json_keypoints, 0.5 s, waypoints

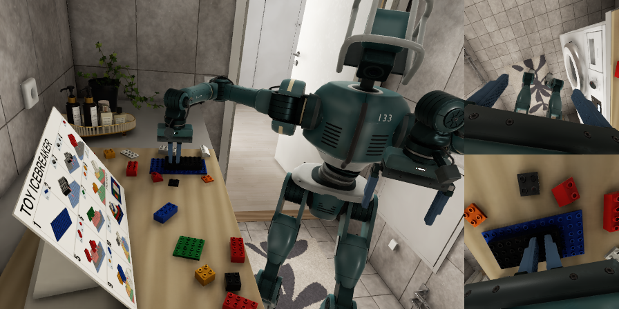R 201 -539 54, 0 0 -100, 47 -89 0, 13. L 438 78 222, 0 0 -100, 0 -100 0, 110. Base. Camera 1031 -122 562, -86 -23 -45, -31 94 12
{"right": {"points": [200.8, -539.5, 174.1, 193.1, -524.8, 54.1, 208.4, -553.9, 54.1]}, "left": {"points": [438.0, 78.4, 342.0, 438.2, 13.4, 222.0, 438.1, 143.4, 222.0]}, "base": [0.0, 0.0, 0.000]}

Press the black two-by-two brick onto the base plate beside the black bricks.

{"right": {"points": [258.6, -487.5, 208.1, 242.3, -456.3, 88.2, 274.8, -518.2, 88.0]}, "left": {"points": [437.8, 78.8, 342.4, 438.0, 13.8, 222.4, 438.0, 143.8, 222.4]}, "base": [0.0, -0.1, 0.000]}
